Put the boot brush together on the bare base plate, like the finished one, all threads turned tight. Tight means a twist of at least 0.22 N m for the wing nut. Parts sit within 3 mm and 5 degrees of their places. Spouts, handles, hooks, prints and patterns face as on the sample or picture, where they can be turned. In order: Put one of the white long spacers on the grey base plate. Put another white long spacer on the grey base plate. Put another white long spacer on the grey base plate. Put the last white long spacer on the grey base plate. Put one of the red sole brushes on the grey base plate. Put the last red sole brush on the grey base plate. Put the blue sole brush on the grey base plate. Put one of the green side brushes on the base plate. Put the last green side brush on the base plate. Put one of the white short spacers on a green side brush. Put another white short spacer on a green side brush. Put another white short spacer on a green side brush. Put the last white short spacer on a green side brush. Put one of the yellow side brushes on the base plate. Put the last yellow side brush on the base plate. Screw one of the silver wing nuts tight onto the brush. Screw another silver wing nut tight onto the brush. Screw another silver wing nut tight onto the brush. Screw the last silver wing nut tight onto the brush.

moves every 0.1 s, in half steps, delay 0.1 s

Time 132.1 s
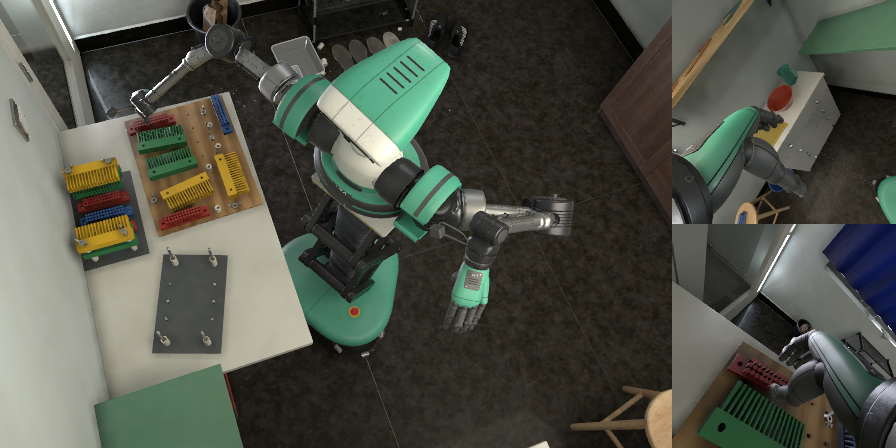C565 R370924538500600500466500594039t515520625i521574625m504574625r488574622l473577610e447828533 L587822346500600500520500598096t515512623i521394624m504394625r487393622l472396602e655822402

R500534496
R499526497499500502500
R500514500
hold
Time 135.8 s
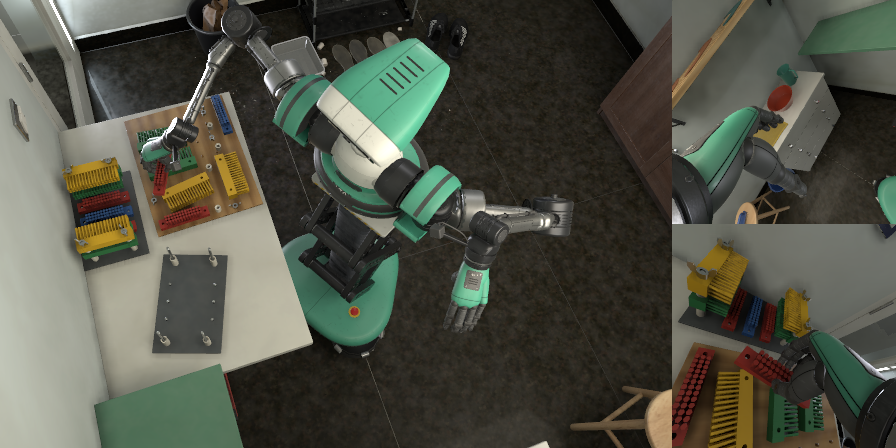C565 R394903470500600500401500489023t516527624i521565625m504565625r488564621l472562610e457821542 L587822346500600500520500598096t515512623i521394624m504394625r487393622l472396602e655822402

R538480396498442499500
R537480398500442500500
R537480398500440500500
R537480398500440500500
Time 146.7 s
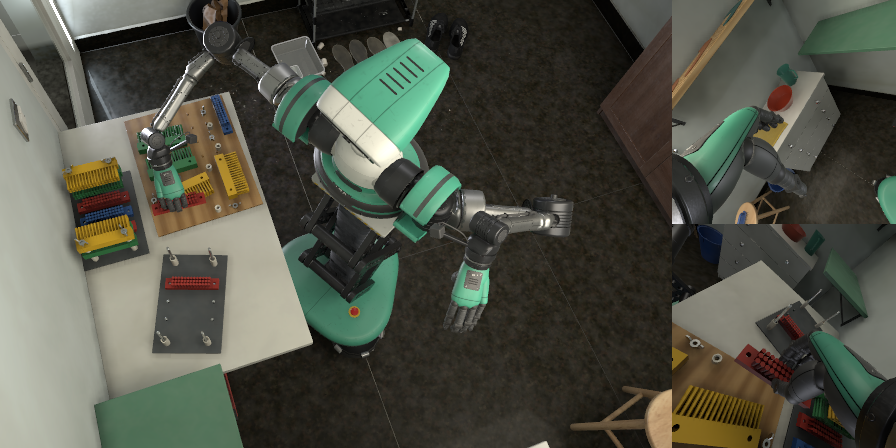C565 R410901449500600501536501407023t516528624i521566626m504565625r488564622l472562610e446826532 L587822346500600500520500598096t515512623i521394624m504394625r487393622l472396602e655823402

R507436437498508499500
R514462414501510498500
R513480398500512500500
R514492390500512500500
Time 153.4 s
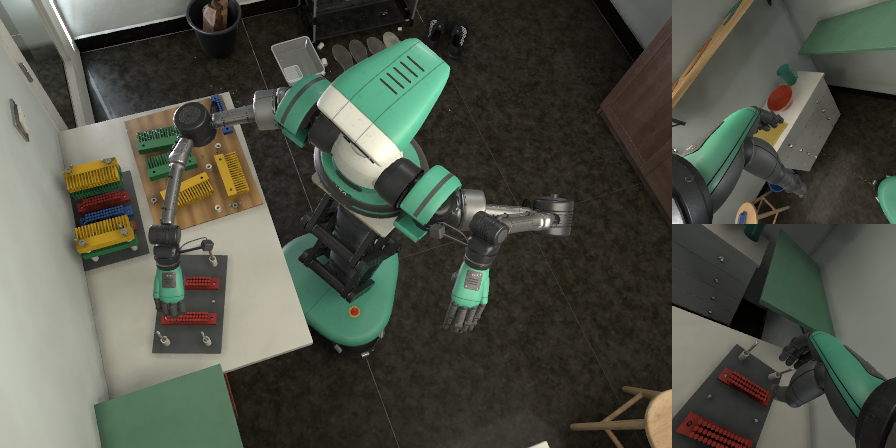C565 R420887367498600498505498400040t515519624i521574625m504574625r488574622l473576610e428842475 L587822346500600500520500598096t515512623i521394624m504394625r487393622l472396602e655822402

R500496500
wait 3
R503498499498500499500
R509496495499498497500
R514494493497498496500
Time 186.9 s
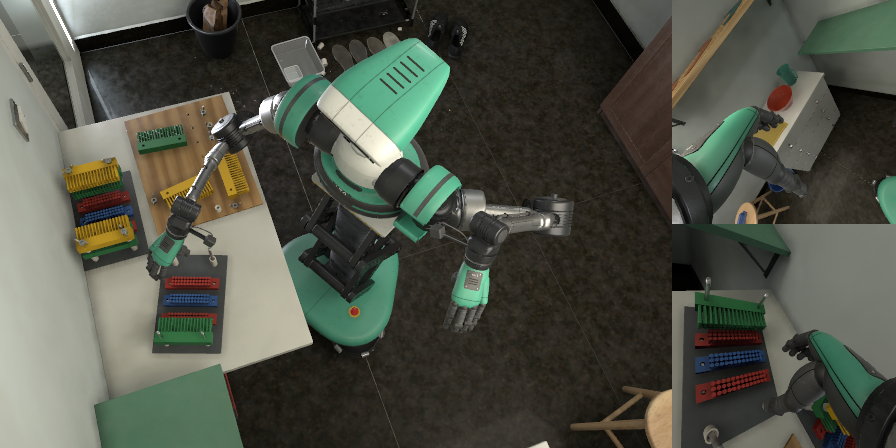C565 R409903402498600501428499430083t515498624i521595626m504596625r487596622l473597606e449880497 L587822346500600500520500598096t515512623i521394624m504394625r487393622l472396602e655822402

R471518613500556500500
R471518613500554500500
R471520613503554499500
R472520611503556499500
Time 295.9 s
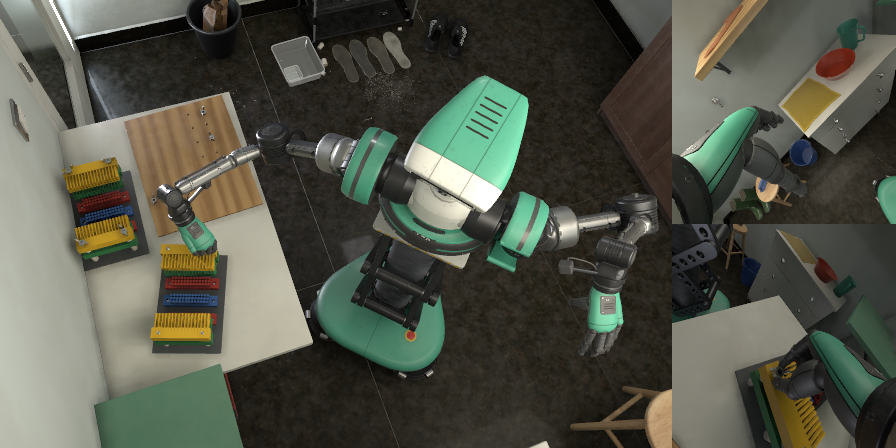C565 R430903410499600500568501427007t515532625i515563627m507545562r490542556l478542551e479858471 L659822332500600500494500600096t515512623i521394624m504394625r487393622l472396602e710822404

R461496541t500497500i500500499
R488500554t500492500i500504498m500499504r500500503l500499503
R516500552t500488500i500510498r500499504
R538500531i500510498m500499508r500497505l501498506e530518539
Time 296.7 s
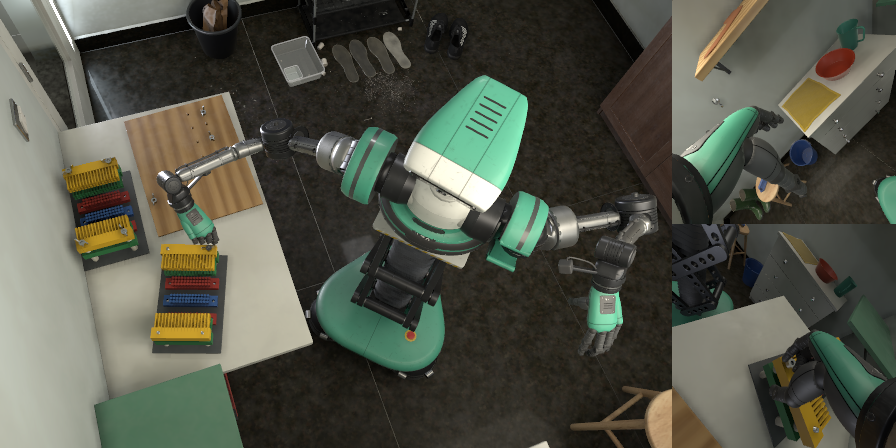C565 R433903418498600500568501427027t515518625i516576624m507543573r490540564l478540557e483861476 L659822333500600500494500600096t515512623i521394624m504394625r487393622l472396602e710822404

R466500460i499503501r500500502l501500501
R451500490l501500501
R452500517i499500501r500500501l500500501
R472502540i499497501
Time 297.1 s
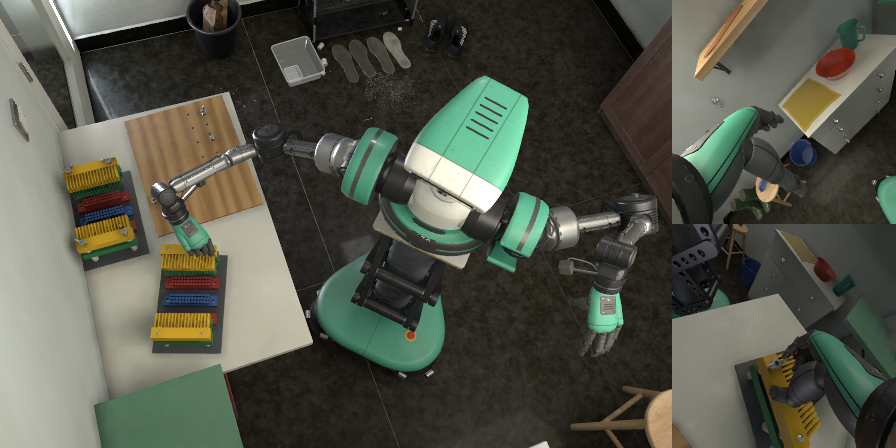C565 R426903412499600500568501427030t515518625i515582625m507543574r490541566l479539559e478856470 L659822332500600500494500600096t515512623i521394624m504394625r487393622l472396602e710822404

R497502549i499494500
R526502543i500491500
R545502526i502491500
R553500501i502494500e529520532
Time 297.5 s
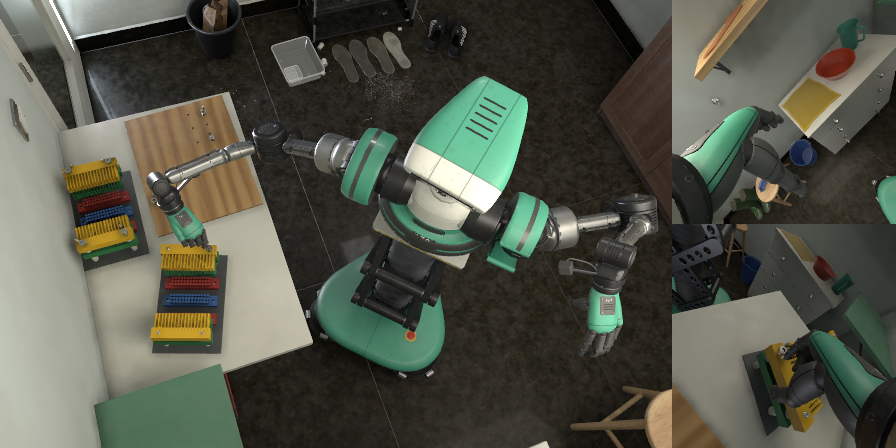C565 R426903420498600499567501426027t515518625i513577625m507543574r490540566l478539560e482859475 L658822332500600500494500600096t515512623i521394624m504394625r487393622l472396602e710822404

R545500475
R518500453
R487502448i500504500
R461502466i500505500
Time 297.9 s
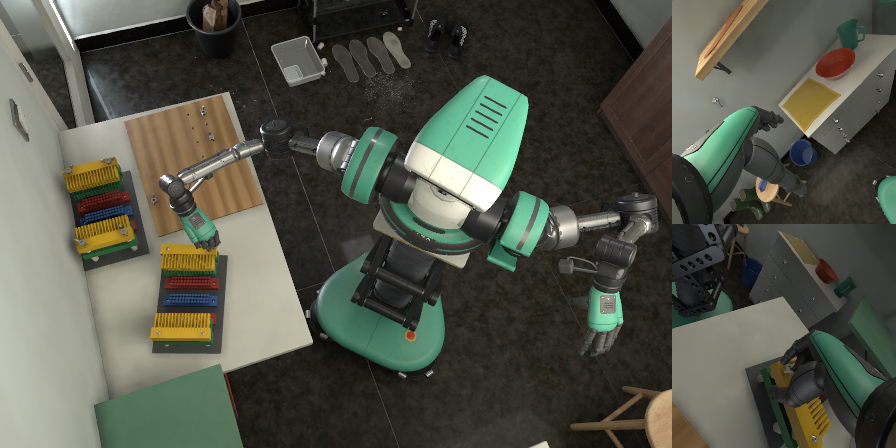C565 R433903415498600500568501427024t515518625i516570625m507543574r490540566l478539560e481859475 L659822333500600500494500600096t515512623i521394624m504394625r487393622l472396602e710822404

R449500491i499506500
R456500523i499503500
R475500544i499500500
R506500549i499497500
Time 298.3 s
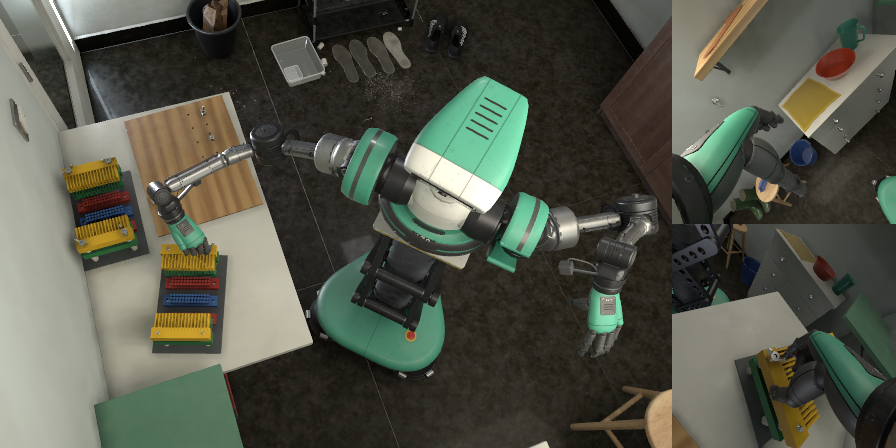C565 R424903414499600500568501427029t515518625i515580625m507543574r490540566l478539560e478855471 L659822332500600500494500600096t515512623i521394624m504394625r487393622l472396602e710822404

R529500542i500495500
R548500520i502494500
R554500494i502495500e528518529
R536500466i501500500
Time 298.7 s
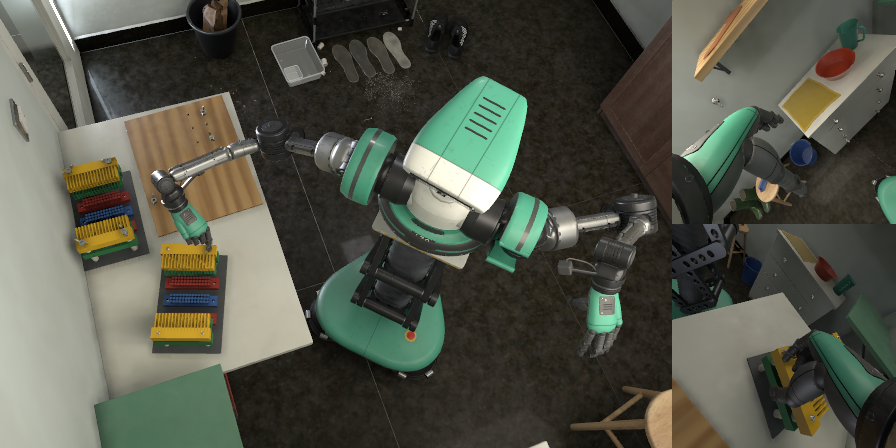C565 R430903420498600499568501426025t515518625i514573625m507543574r490540566l478539560e484860477 L659822332500600500494500600096t515512623i521394624m504394625r487393622l472396602e710822404

R510500450
R480502453i500505501
R457502469i500505501
R449500500i499505501
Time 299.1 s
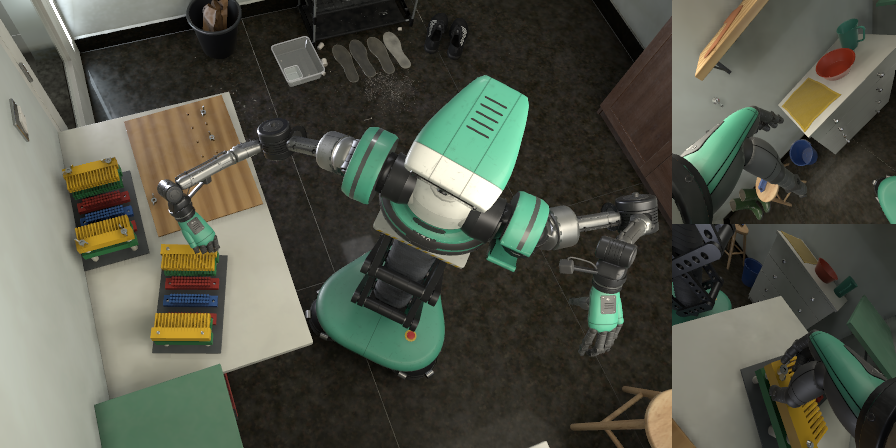C565 R431903412499600500568501427026t515518625i516574626m507543574r490540566l478539560e479857472 L659822332500600500494500600096t515512623i521394624m504394625r487393622l472396602e710822404

R459498527i499502500
R483500545
R509500551i500496499
R533502538i501493499
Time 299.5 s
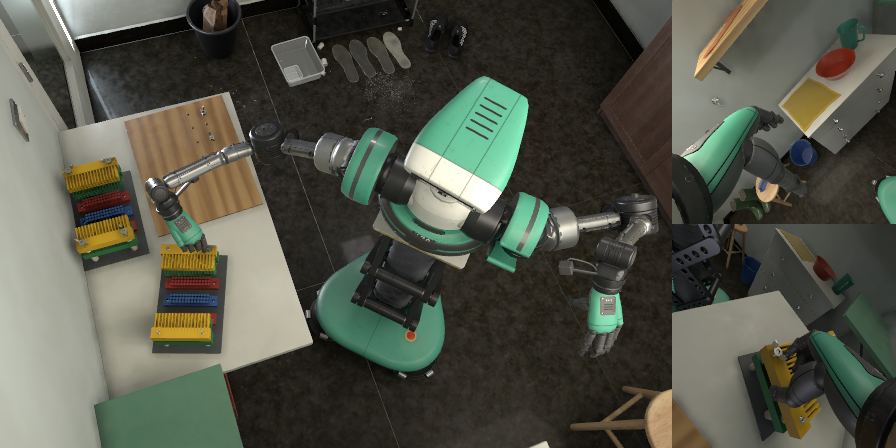C565 R424903417498600499568501427030t515518625i513582626m507543574r490540566l478539560e479856473 L659822332500600500494500600096t515512623i521394624m504394625r487393622l472396602e710822404

R553502518i502492500
R552500489i502495500
R537500464e505504504
R504500449i501503500
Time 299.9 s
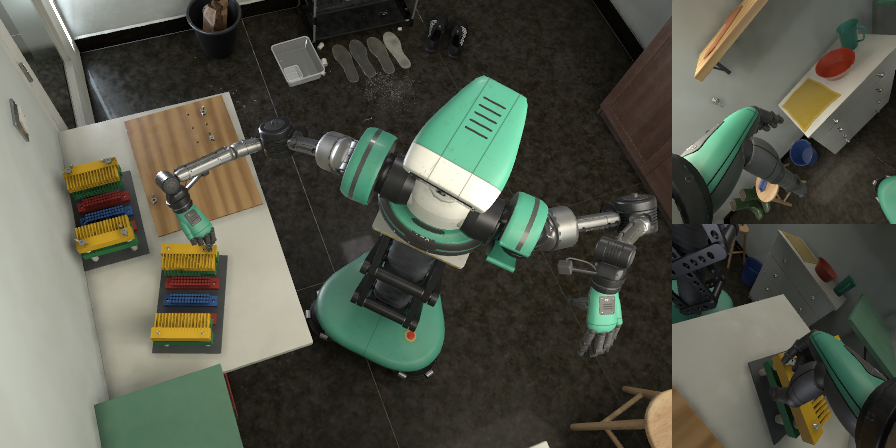C565 R432903419498600499568501426024t515518625i515570625m507543574r490540566l478539560e483860477 L659822333500600500494500600096t515512623i521394624m504394625r487393622l472396602e710822404

R483504452i500506501
R489506471i499508501
R509510486i498509501
R513508495i498507501
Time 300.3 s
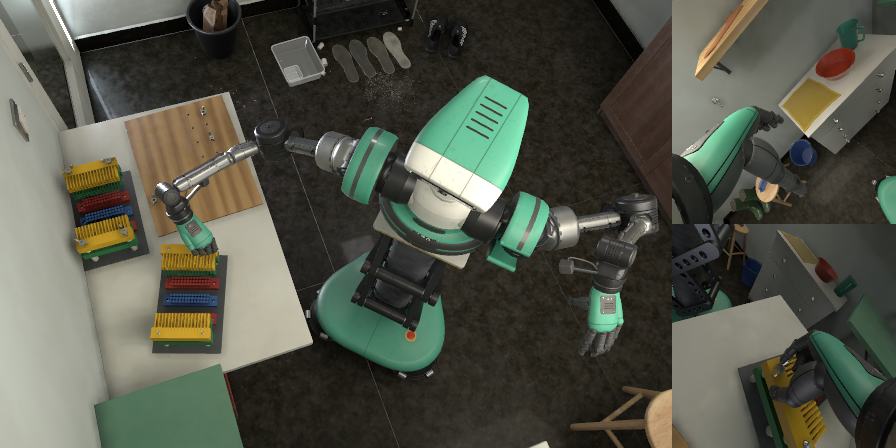C565 R432904412499600500568501427026t515518625i517574625m507543574r490540566l478539560e481858474 L659822332500600500494500600096t515512623i521394624m504394625r487393622l472396602e710822404

Ri498502500
Ri499499500
Ri500497500
Rt500504500i500496500
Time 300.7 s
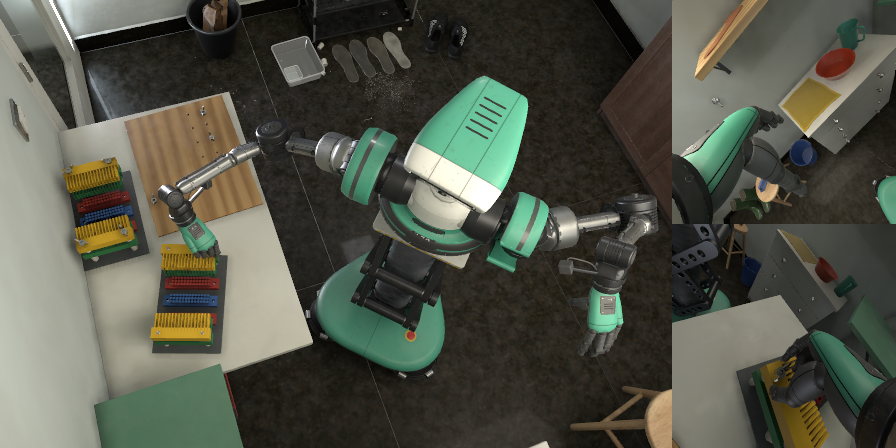C565 R433905411498600500568501427027t515518625i515577626m507543574r490540566l478539560e481859475 L659822332500600500494500600096t515512623i521394624m504394625r487393622l472396602e710822404

Rt500510500i500492500
Rt500511500i500491500
R500500500t501511497i502486497m500500499r500500499l500500499
Rt503526491i505472490m500500497r500500497l501500497
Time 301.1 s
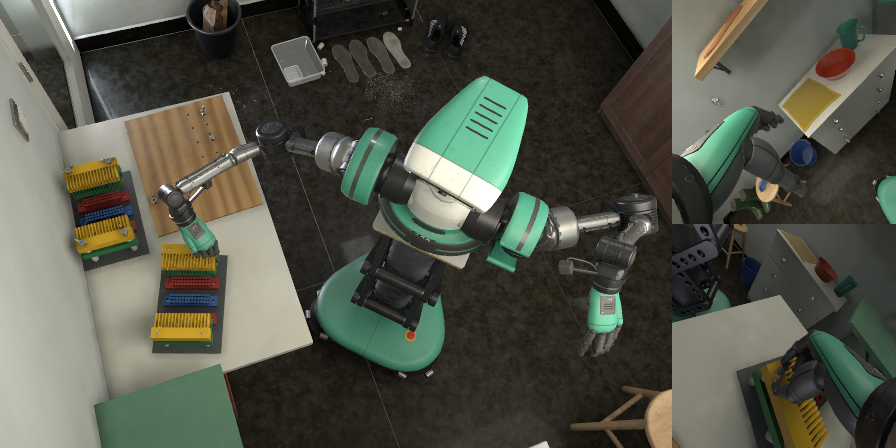C565 R433905411499600500568501427015t514526625i515569626m507543574r490540566l478539559e481859475 L659822332500600500494500600096t515512623i521394624m504394625r487393622l472396602e710822404

R500502500t506540481i508460480
R502500501500506500500t507538480i506464479m500500497r500500497l501501497
R501500503500536500500t507536481i506464479m500500497r500500497l501500497
R499500502500570500500t507531486i506469484m500500497r500500497l500500498
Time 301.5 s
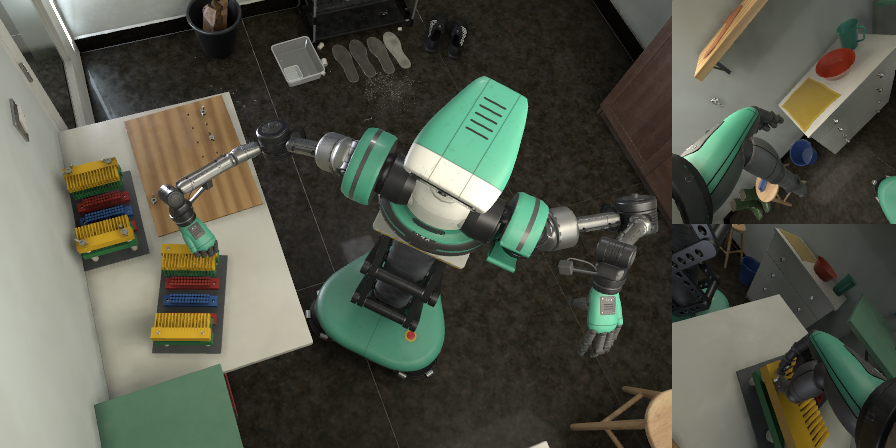C565 R433905411499600500561501421001t511535622i517559623m507543570r490540562l479540556e483861476 L659822332500600500494500600096t515512623i521394624m504394625r487393622l472396602e710822404

R499500502500590500500t508527488i505472486m500500497r500500497l500500498
R499502502500594500500i504473487m500500497r500500497l500500498
R497502501500594500500t509521492i504477490m500500497l500501498e567534540
R497502501500594500500t509514495i502484494m500500497r500501498l500501498
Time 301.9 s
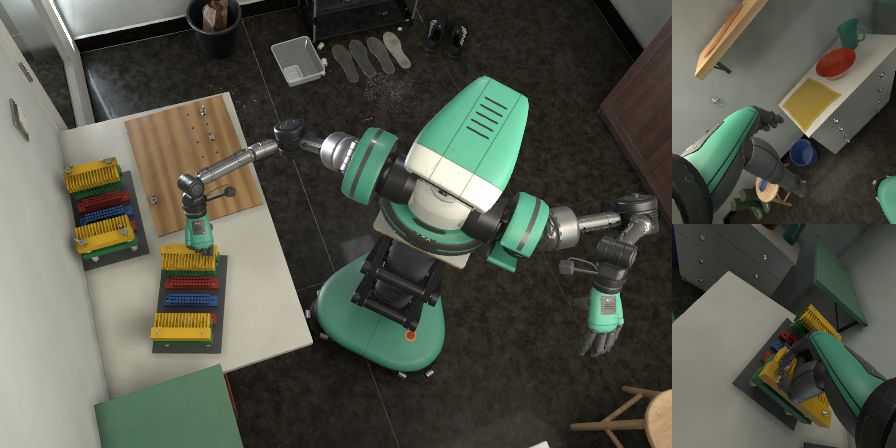C565 R434905411499600500501500400001t510535622i516560624m507543566r490540558l479540553e496869485 L659822332500600500494500600096t515512623i521394624m504394625r487393622l472396602e710822404

R497502501500594500500t508508498i501490497m500500497r500501498
R496502503499594502500t508504499i501494498m500501498l500501499
R496502503499594502500t508502500i500496499r499501499l500501499
R498502504500594500500t508501500i499497499m500501499
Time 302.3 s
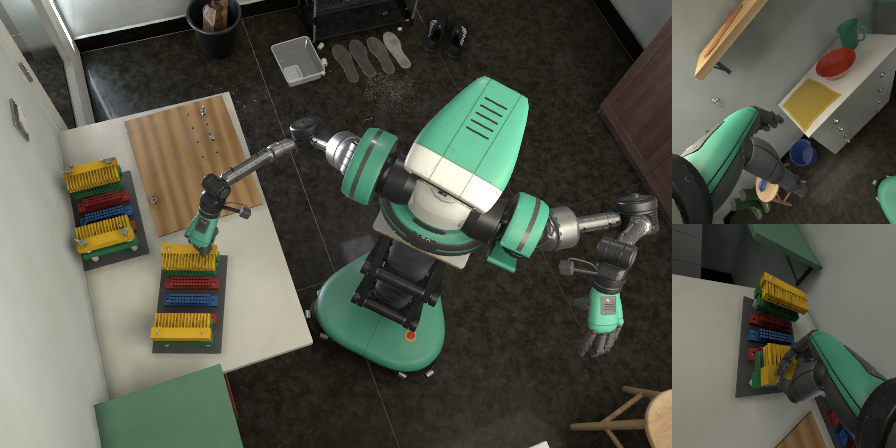C565 R434905410499600500440499420003t510534622i517560624m507544563r490541557l478541551e507874488 L659822332500600500494500600096t515512623i521394624m504394625r487393622l472396602e710822404

R498502504500594500500t509506499i500493498m500501500r499502500
R497502505500594500500t510513496i501486495
R497502505500596500500t512518494i502482492r500501500
R499502506503590499500t513520494i502480492
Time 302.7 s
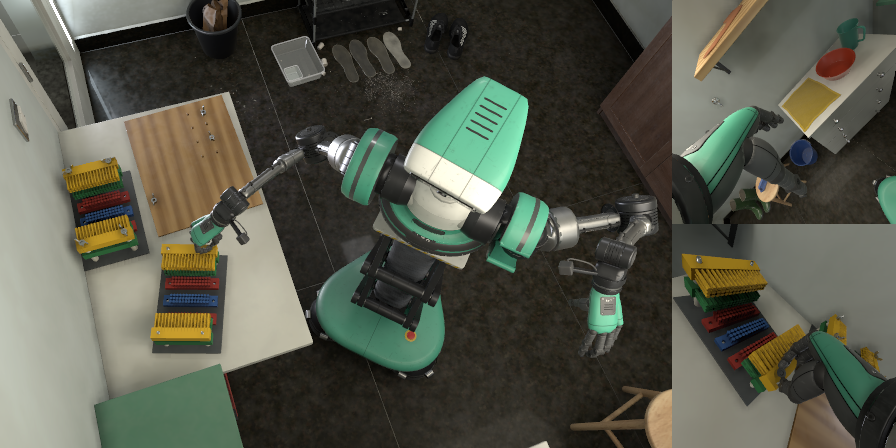C565 R433905410499600498404498472003t507534622i517559624m507545563r490543557l478541551e509881483 L659822332500600500494500600096t515512623i521394624m504394625r487393622l472396602e710822404

R499500506503560499500i502481493r500500499
Rt515520494
R500502509503508499500t515515496i500485495
Rt514509498i498490496
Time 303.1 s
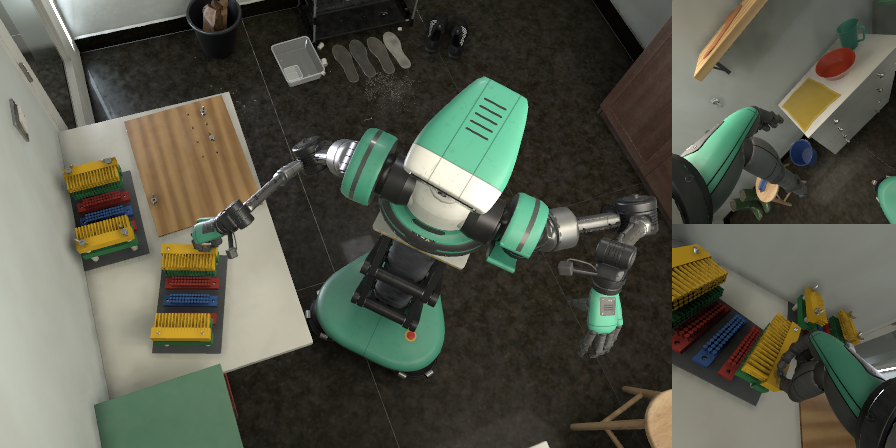C565 R433905410498600498400498498000t508537622i519558625m507545563r490543556l478541551e508883478 L659822332500600500494500600096t515512623i521394624m504394625r487393622l472396602e710822404

R501504507503508499500t512503500i497495498m500500499
R500504509503528499500t511500501i497497499
R500504509504552497500t511499501i498499499m500499501r500500501l500500501
R502504510504566497500t511498502i497501500m500499503r500499502l501499502
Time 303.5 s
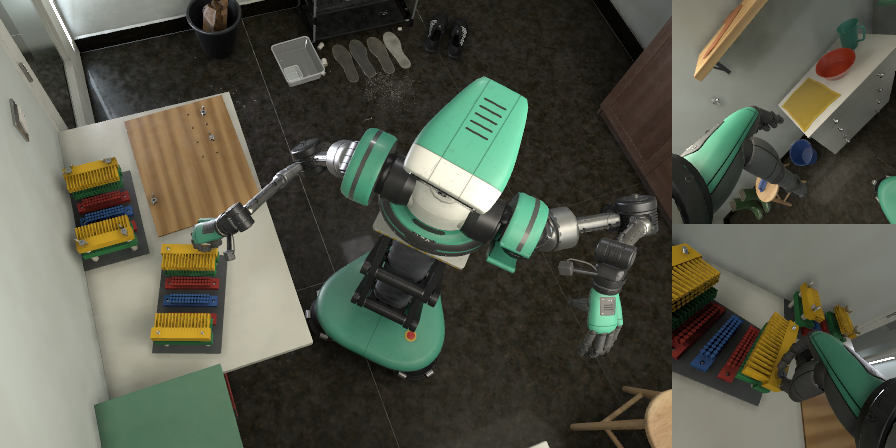C565 R433905410498600498401499514000t505536622i518558624m507545563r490543556l478541551e506885474 L659822332500600500494500600096t515512623i521394624m504394625r487393622l472396602e710822404

R502504510503570499500t512497502i498502500m500499504r500499503l501499503e475512446
R504504511503572499500i497503501m499500504r500499503l501499503e475510444
R506504510504568497500t513497502m499500504r500499503l500499503
R508504511504546497500t515497503i496503501m500500503r500499503
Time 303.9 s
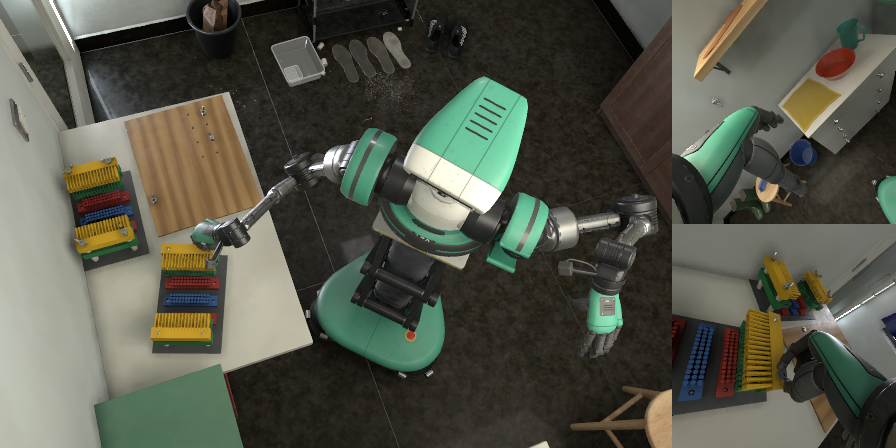C565 R432905410498600497417499556000t497537620i519556624m506544568r490541560l479540555e501887463 L658822332500600500494500600096t515512623i521394624m504394625r487393622l472396602e710822404

Rt518495504i496506501m500500503l500500502
R510502511504510497500r500500502l501500502
Rm500500502
Rr500500501
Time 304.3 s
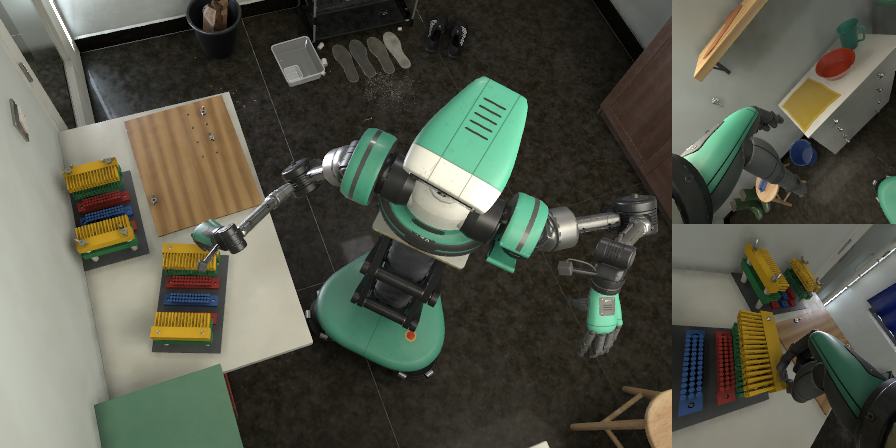C565 R432905410498600498421500561000t494537619i519554623m506544571r490541563l479540557e501888461 L659822332500600500494500600096t515512623i521394624m504394625r487393622l472396602e710822404

Rt521495505i496508502r500500501l500500501
hold
Rm500500501
hold
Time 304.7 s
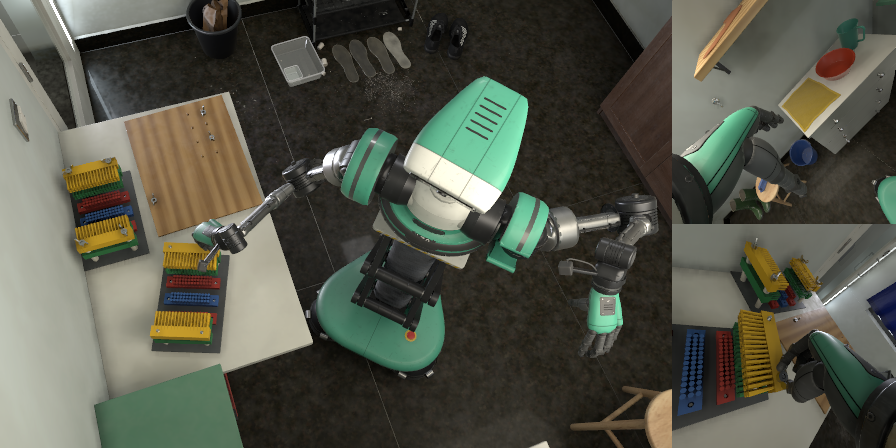C565 R433905411498600498421500561000t494536620i519554623m506544572r490541564l478539558e501888461 L659822332500600500494500600096t515512623i521394624m504394625r487393622l472396602e710822404

hold
R503502508
hold
hold
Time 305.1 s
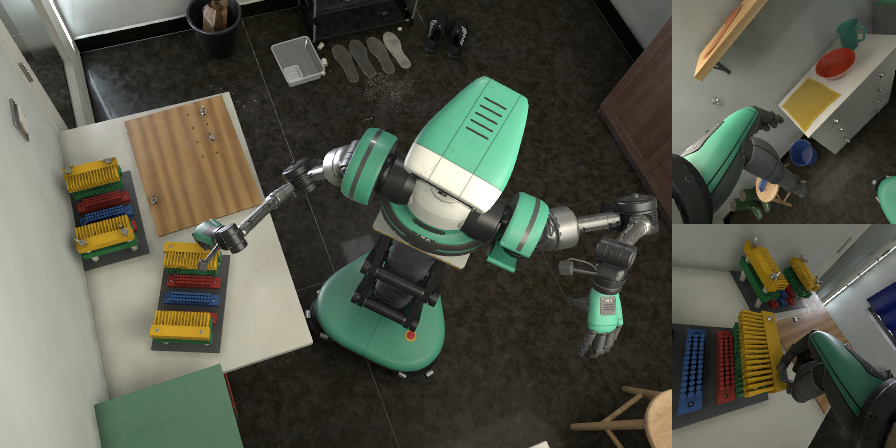C565 R433905411498600498421500562000t494536620i519554623m506544572r490541564l478539558e501888461 L659822332500600500494500600096t515512623i521394624m504394625r487393622l472396602e710822404

hold
hold
hold
R499502506503470499500t518496504i497509502
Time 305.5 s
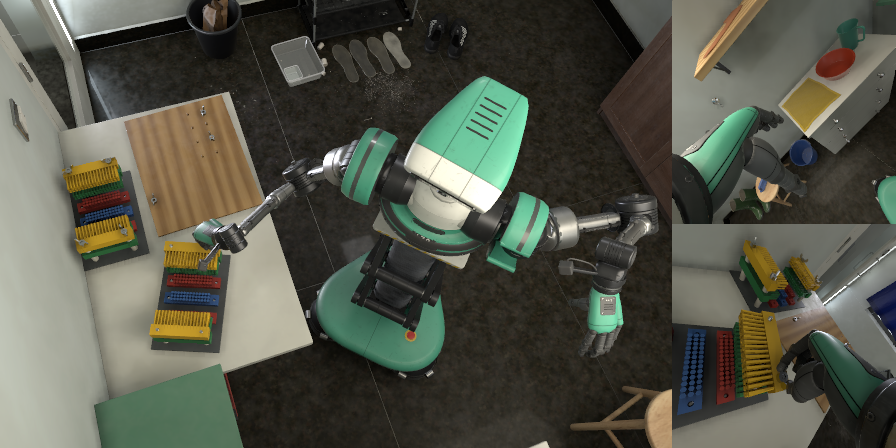C565 R433905411499600498421500562000t494535620i519554623m506544572r490541564l478539558e501888461 L659822332500600500494500600096t515512623i521394624m504394625r487393622l472396602e710822404

R499502506503434499500t517494504i497511502m500500501r500499501l500500501
R499502506502416501500t516492503i497514502m500500502r500500502
R498500504502418501500t514493502i498514502r500500502l500500501e526476572
R499486502502446501500t514494502i497513502r500500501l501500501
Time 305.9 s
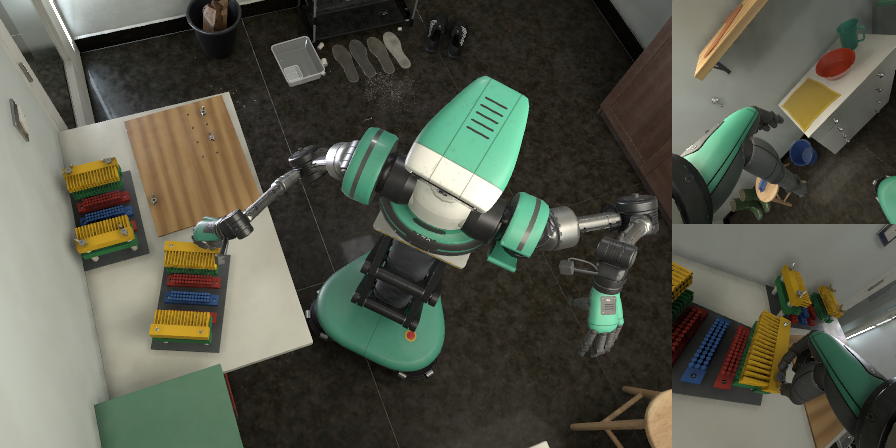C565 R433905412499600499401499514013t508527623i516564625m506544574r490541566l478539559e506884475 L659822332500600500494500600096t515512623i521394624m504394625r487393622l472396602e710822404

R497468501t512496501i498509501
R490454506t509498501i499502500
R482452516t508500500i500499500
R466476535t501501500
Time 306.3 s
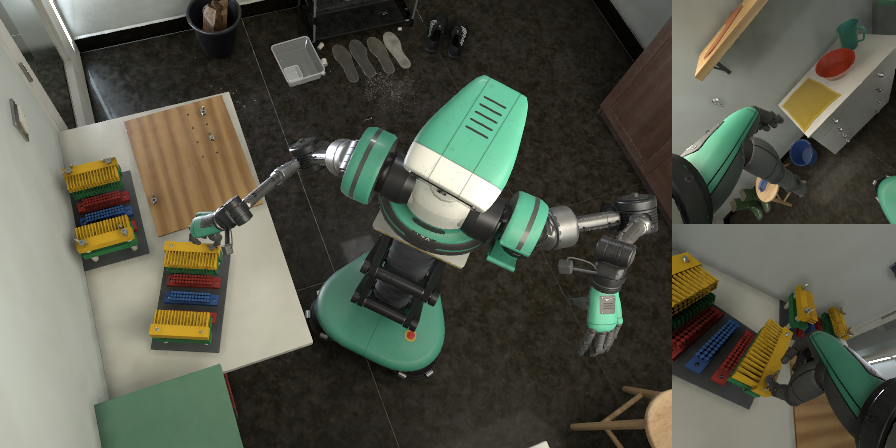C565 R431897413499600499400499505020t519522625i515571626m506544574r490540566l479539559e504882477 L659822332500600500494500600096t515512623i521394624m504394625r487393622l472396602e710822404

R449506551t497502500i500498500
R436528565t495502500e506494516
R430538573e505492518
R427542576e503492512
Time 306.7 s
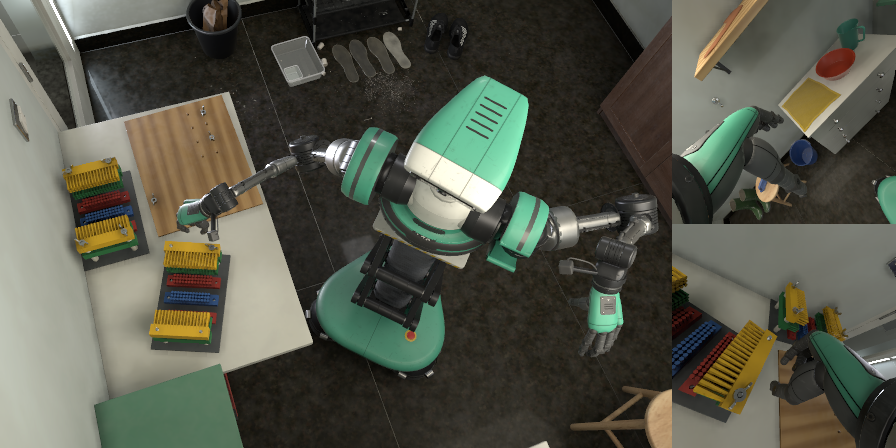C565 R419901426500600499400500505017t515524625i515569626m506544574r490540566l479539559e505881479 L659822332500600500494500600096t515512623i521394624m504394625r487393622l472396602e710822404

R425542575e497492507
R425542575501502503500e489490504
R427544576
R426542578
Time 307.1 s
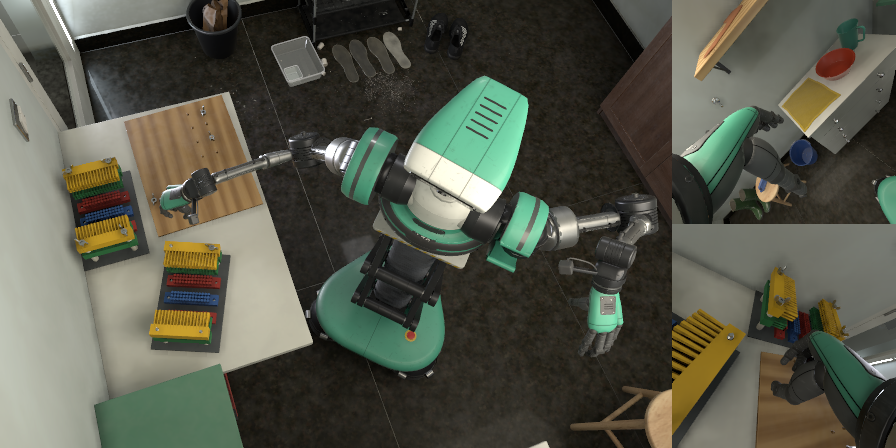C565 R404909441499600499400499505017t515525625i515569626m506544574r490540566l479539559e503879480 L659822332500600500494500600096t515512623i521394624m504394625r487393622l472396602e710822404

R427544576500502500500
R425542575
R426542573
R436538565
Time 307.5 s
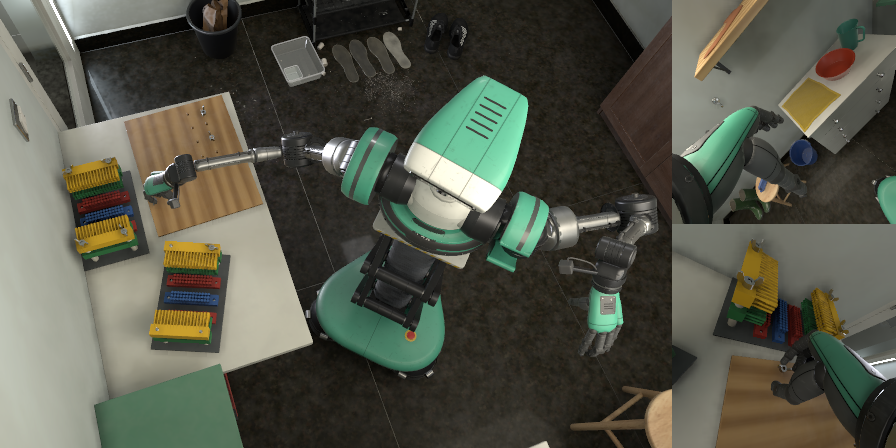C565 R388918457500600499400500506017t515525625i515569626m506544574r490540566l479539559e495875477 L659822332500600500494500600096t515512623i521394624m504394625r487393622l472396602e710822404

R448534553
R467532533
R482532516
R494522504
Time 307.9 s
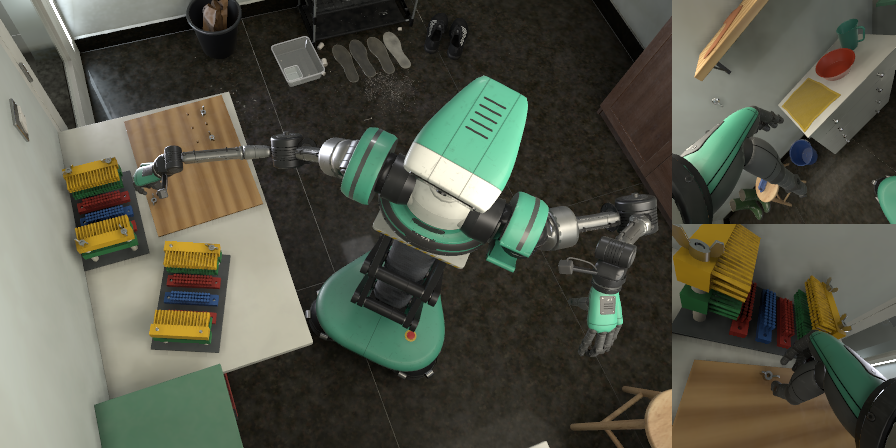C565 R381925464500600499400500506017t515525625i515569626m506544574r490540566l479539559e489872474 L659822332500600500494500600096t515512623i521394624m504394625r487393622l472396602e710822404

hold
hold
R500500500
R500502500
R502512496
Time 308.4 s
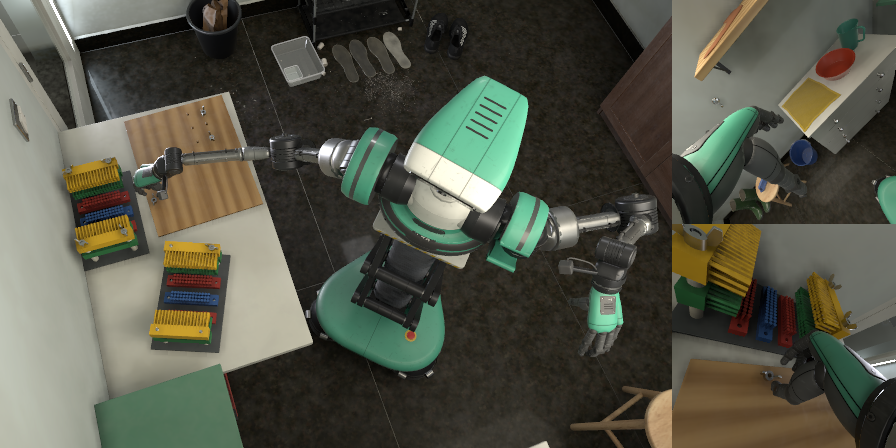C565 R380926465499600499400499506017t515525625i515569626m506544574r490540566l479539559e489872473 L659822332500600500494500600096t515512623i521394624m504394625r487393622l472396602e710822404

R503524495502500501500
R503532495
R501534498
R500528500
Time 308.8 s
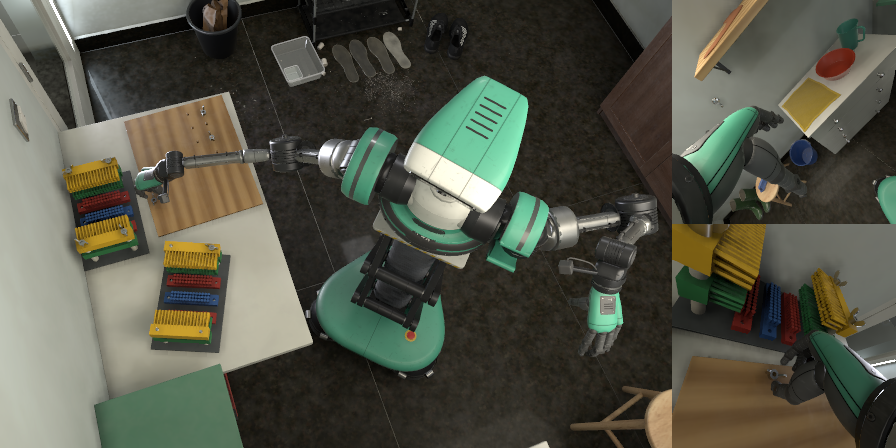C565 R380931464499600500400499506017t515525625i515569626m506544574r490540566l479539559e489873471 L659822332500600500494500600096t515512623i521394624m504394625r487393622l472396602e710822404

R500520500
R500510500
R500504500
hold
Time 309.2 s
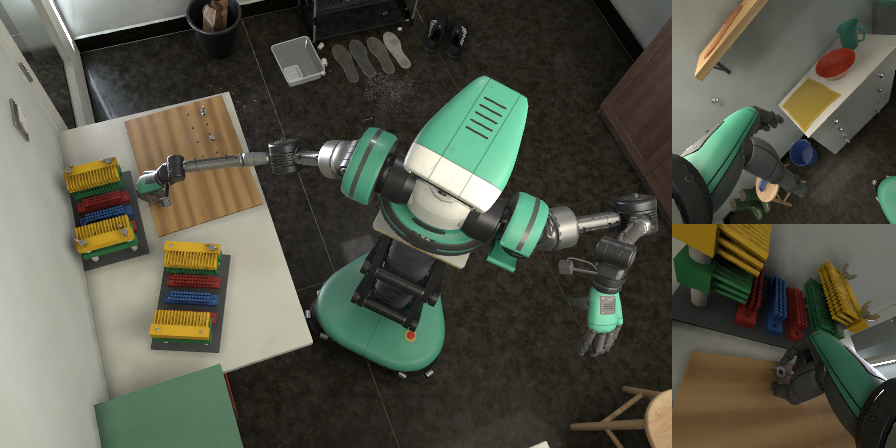C565 R380935464499600500400499506017t515524625i515569626m506544574r490540566l479539559e489873470 L659822332500600500494500600096t515512623i521394624m504394625r487393622l472396602e710822404

hold
Rt500503500i500496500
Rt500505500i500494500
Ri500493500
Rt500505500i501492500
Rt500504500i501491499
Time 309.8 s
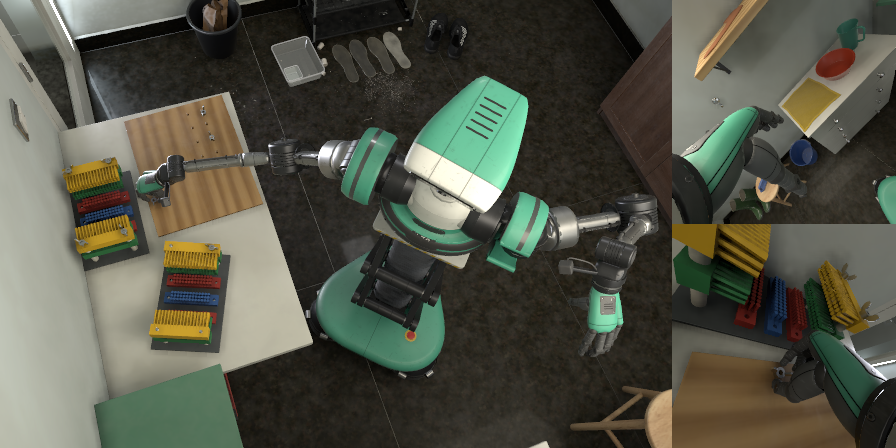C565 R380934464498600500400498506011t515529625i515566626m506544574r490540566l479539559e489873470 L659822332500600500494500600096t515512623i521394624m504394625r487393622l472396602e710822404

Rt500504500i501490499
Rt500505500
Rt501504498i501495498
Rt501509497i502491497m500500497r500500497l500500498
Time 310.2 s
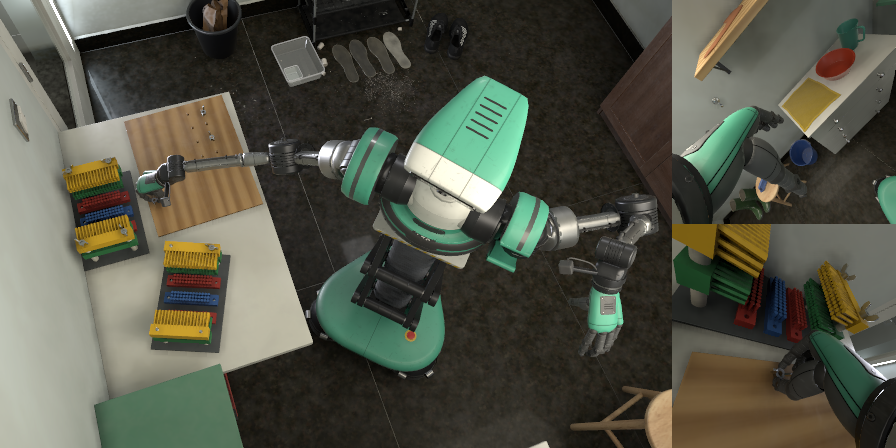C565 R380934464498600500400498506005t515531625i515560627m506544574r490540566l479539559e489873470 L659822332500600500494500600096t515512623i521394624m504394625r487393622l472396602e710822404

Rt501509497i502490497
R500500500i501490497m500500497r500500497l501500497
R500484500t501509498m500500497r500500497
R501464498m500500497r500500497l501500498
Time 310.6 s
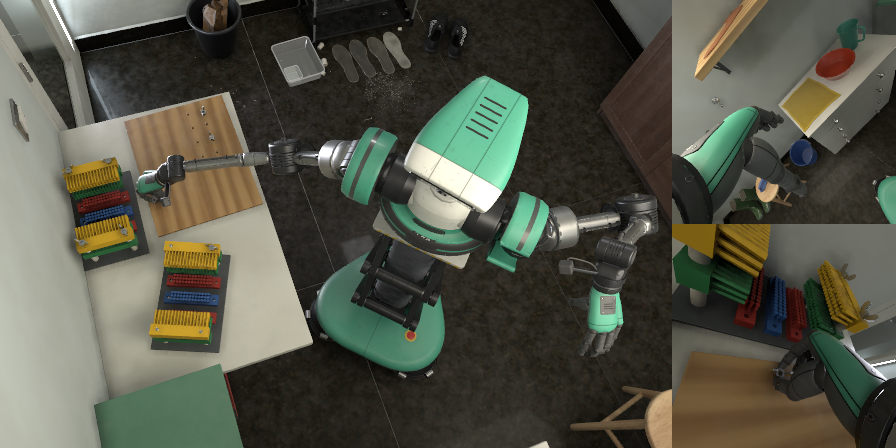C565 R380934464499600500400499506005t515532624i516559626m506544571r490540563l479539557e489873471 L659822332500600500494500600096t515512623i521394624m504394625r487393622l472396602e710822404

R504440491500492500500m500500497r500500497l500500498
R509426480500482500500
R519428460500464500500m500500497r500501497l500500498e511488532
R527440442500450500500e511488527
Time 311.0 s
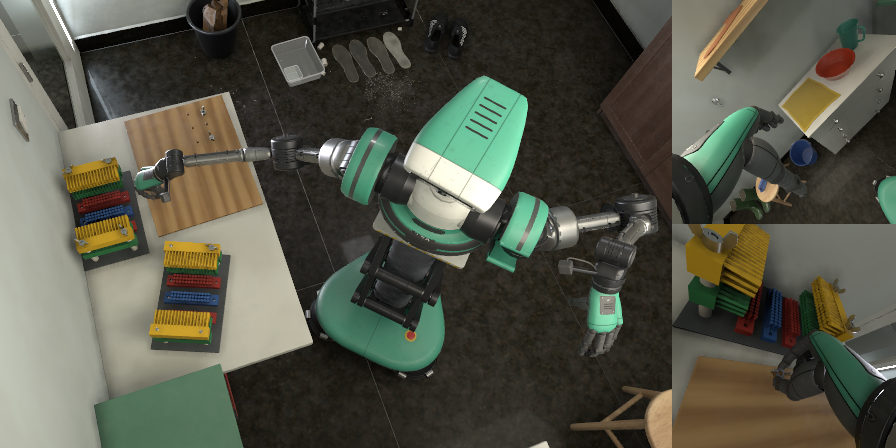C565 R382922461498600500400498498005t515532624i516559626m506544568r490540560l479540554e491872476 L659822332500600500494500600096t515512623i521394624m504394625r487393622l472396602e710822404

R532454433498440499500m500500497r500501498l500501498
R531462430498438499500
R532466431498436499500m500500497r499501498
R533466429500436500500m500501498l500501499
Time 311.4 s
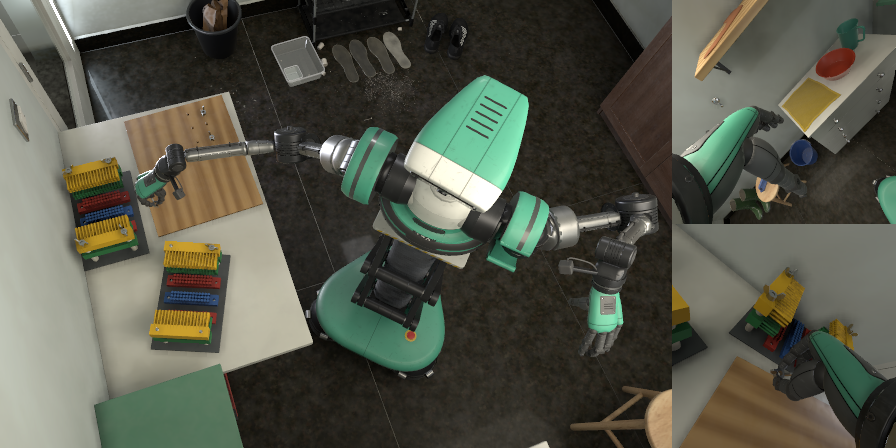C565 R388913448498600500410499457005t515532624i516559626m507544565r490541557l479540552e492870479 L659822332500600500494500600096t515512623i521394624m504394625r487393622l472396602e710822404

R533466429500438500500
R531464429498438499500r500502499l500501499
R531464430499438497500
R531464430499436497500
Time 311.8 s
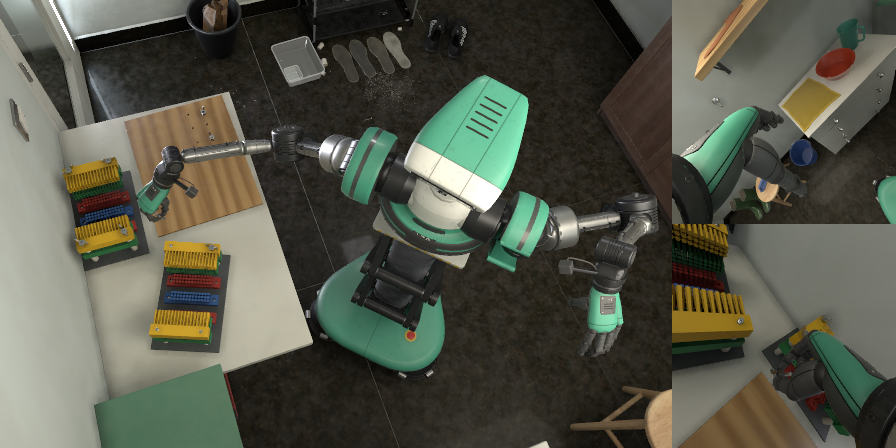C565 R395906433498600500437499423005t515532624i516559626m507545563r490543556l478542551e489867477 L659822332500600500494500600096t515512623i521394624m504394625r487393622l472396602e710822404

R533466429498436499500
R531466430498438499500
R529468438500446500500
R522474448500454500500
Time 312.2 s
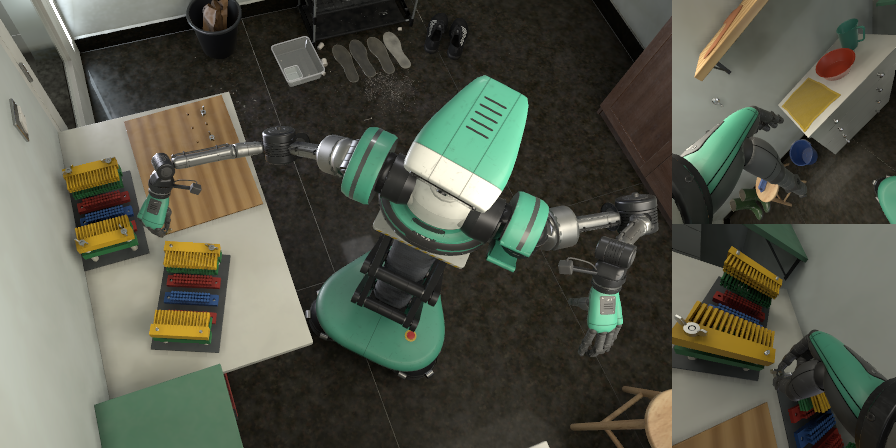C565 R402899419498600500475500403005t515532624i516559626m507545563r490543556l478542551e482862472 L659822332500600500494500600096t515512623i521394624m504394625r487393622l472396602e710822404

R516490466498468499500
R509504480498482499500
R503514493
R499514497
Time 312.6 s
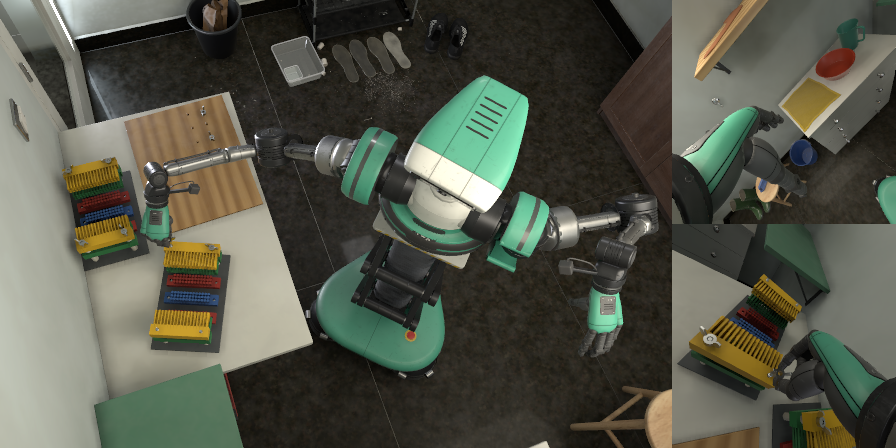C565 R405898413498600500495500400005t515532624i516559626m507545563r490543556l478542551e480860470 L659822332500600500494500600096t515512623i521394624m504394625r487393622l472396602e710822404

R500510500
hold
hold
hold
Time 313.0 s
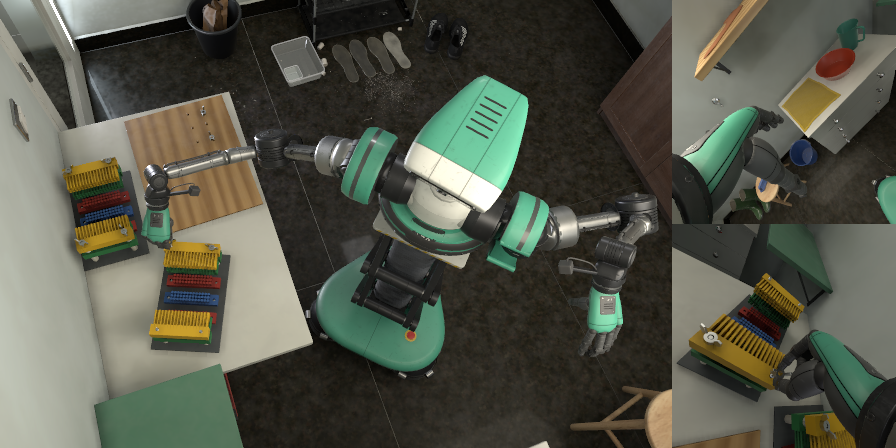C565 R405900413498600500495500400005t515532624i516559626m507545563r490543556l478542551e480861469 L659822332500600500494500600096t515512623i521394624m504394625r487393622l472396602e710822404

R500506500501498498500e497494501
R501512498e496494500
R501514498
R500512500
R500512500
